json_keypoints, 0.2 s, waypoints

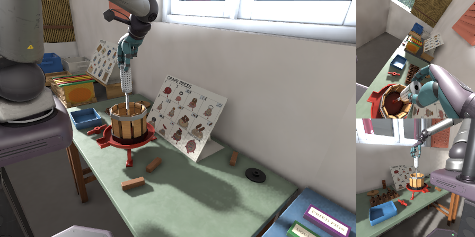R 389 85 376, -13 5 -99, 11 99 4, 30, tips 15 24 125, 23 67 126, 7 71 125, -10 43 56, -22 42 51. Base. Camera 64 -661 569, 56 69 -46, 79 -61 5
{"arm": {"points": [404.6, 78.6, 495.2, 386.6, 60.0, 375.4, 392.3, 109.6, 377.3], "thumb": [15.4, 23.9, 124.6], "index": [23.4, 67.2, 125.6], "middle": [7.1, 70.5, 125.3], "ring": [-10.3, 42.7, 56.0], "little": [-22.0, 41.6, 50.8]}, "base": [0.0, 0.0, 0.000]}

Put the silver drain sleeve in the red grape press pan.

{"arm": {"points": [404.1, 79.3, 486.2, 386.9, 66.7, 366.8, 391.0, 102.5, 367.8], "thumb": [16.1, 35.8, 122.3], "index": [22.7, 64.1, 124.4], "middle": [7.0, 63.2, 123.0], "ring": [-10.4, 42.9, 56.0], "little": [-21.2, 40.7, 51.4]}, "base": [-0.2, 0.2, 0.000]}
